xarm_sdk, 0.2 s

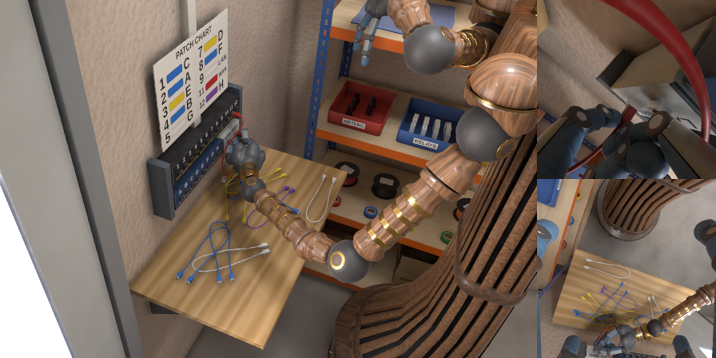R 354 -165 593, -19 15 -97, 43 90 5, 195, tips 0 -110 179, 109 0 179, 0 109 179, -109 0 179. L 779 -78 214, 50 -86 0, 86 50 0, 0, tips 0 -21 146, 11 -11 178, 0 25 104, -10 -10 177. Base. Camera 266 1226 1254, 22 -72 -66, -94 -34 5
right.set_servo_cartesian([353.9, -165.3, 592.6, 177.0, -13.8, 154.9])
right.set_gripper_position(850)
right.move_thumb(0.0, -109.7, 178.9)
right.move_index(109.4, 0.0, 179.0)
right.move_middle(0.0, 109.5, 179.0)
right.move_ring(-109.4, 0.0, 179.0)
left.set_servo_cartesian([778.8, -78.2, 214.2, -14.6, 89.8, -74.4])
left.set_gripper_position(0)
left.move_thumb(0.0, -21.1, 146.0)
left.move_index(11.1, -10.9, 177.6)
left.move_middle(0.0, 24.7, 104.3)
left.move_ring(-9.6, -10.1, 176.7)
base.move(0.0, 0.0, 0.0)

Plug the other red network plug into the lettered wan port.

right.set_servo_cartesian([355.4, -165.5, 592.2, 177.0, -13.9, 154.9])
right.move_thumb(0.0, -109.6, 178.9)
right.move_middle(0.0, 109.4, 179.0)
left.set_servo_cartesian([787.0, -75.3, 214.3, -10.1, 89.9, -68.7])
left.move_thumb(0.0, -26.0, 139.0)
left.move_index(-4.2, 0.8, 169.3)
left.move_middle(0.0, 25.2, 111.0)
left.move_ring(6.3, 4.2, 167.5)
base.move(0.1, 0.0, 0.0)
